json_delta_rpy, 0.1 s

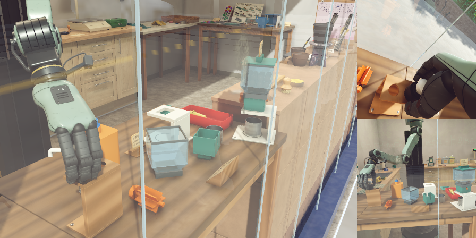R 598 -499 154, 0 0 -100, 86 -52 0, 56, tips 19 19 149, 27 94 150, 5 94 150, -16 95 145. Camera 1003 -984 490, -35 86 -37, 92 38 1

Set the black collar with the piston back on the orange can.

{"arm": {"grip": 0.42, "thumb": {"thumb_x": 0.0, "thumb_y": 2.0, "thumb_z": 0.0}, "index": {"index_x": 0.0, "index_y": -2.0, "index_z": 0.0}, "middle": {"middle_x": 0.0, "middle_y": -2.0, "middle_z": 0.0}, "ring": {"ring_x": 0.0, "ring_y": -2.4, "ring_z": 0.0}}}
